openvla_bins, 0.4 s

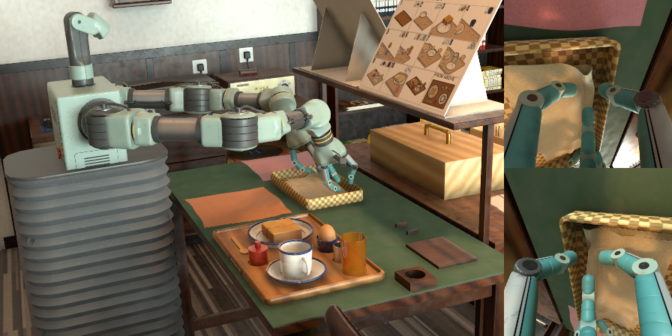R 259 40 2000, 39 78 50, -91 25 32, 32, tips 0 -24 146, 21 12 146, -21 12 146. L 199 -4 2155, 46 84 29, 58 -53 62, 32, tips 0 24 147, 21 -12 146, -21 -12 146. Base. Camera 702, -6 -95 -30

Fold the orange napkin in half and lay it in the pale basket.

100 109 112 128 126 135 58 128 128 128 128 128 128 128 128 128 100 108 113 125 129 132 58 128 128 128 128 128 128 128 128 128 128 128 128
